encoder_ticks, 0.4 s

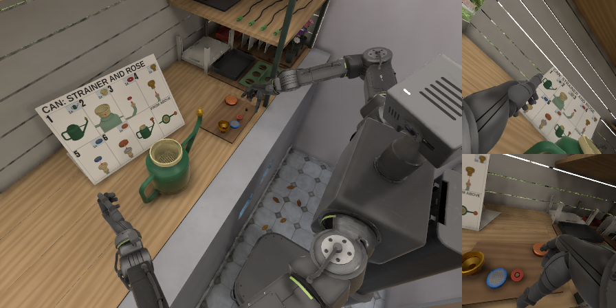R joints 101 80 -120 116 46 -39 96, 518 -327 90, 21 41 -89, 89 -45 0, 68, tips 13 -11 103, 15 89 104, 3 52 93, -10 58 99, -22 69 93. L joints 68 68 -96 90 69 27 101, 604 281 154, 39 -92 0, -92 -39 0, 0, tips 54 -81 66, 20 -68 88, 4 -71 93, -11 -66 89, -26 -58 76. Torso joints 786. Base. Camera 220 442 834, 24 -54 -81, -85 -51 9
3202,2955,680,3371,2566,1609,3144,68,13,-11,103,15,89,104,3,52,93,-10,58,99,-22,69,93,2817,2827,954,3074,2833,2359,3194,0,54,-81,66,20,-68,88,4,-71,93,-11,-66,89,-26,-58,76,786,0,0,2048

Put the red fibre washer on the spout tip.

3202,2955,680,3371,2566,1609,3144,61,13,-10,103,13,89,104,5,37,63,-9,34,57,-18,31,53,2817,2827,954,3074,2833,2359,3194,0,54,-81,66,20,-68,88,4,-71,93,-11,-66,89,-26,-58,76,786,0,0,2048
